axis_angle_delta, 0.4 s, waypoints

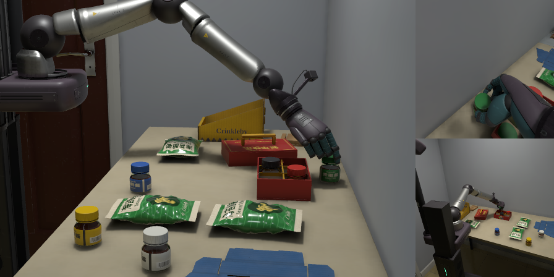R 800 -202 64, 48 17 -86, 34 -94 1, 28, tips 15 16 124, 15 75 125, 7 44 74, -10 40 66, -21 39 60. Base. Camera 472 -1602 458, 2 97 -24, 100 -2 0

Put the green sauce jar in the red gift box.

position: 0.0 0.0 0.0; gripper: 0.8; thumb: 0.1 1.5 -0.2; index: 0.2 -1.6 -0.3; middle: 0.0 0.0 -0.3; ring: 0.0 0.0 -0.3; little: 0.0 0.0 -0.3
base: 0.0 0.0 0.0
